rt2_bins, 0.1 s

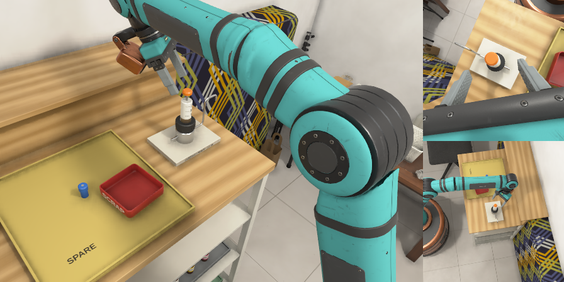R 715 -310 1001, -45 -17 -88, -37 93 0, 80. Camera 311 295 1438, 33 -68 -65, -86 -50 10

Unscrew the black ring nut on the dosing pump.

0 127 128 121 127 128 128 97
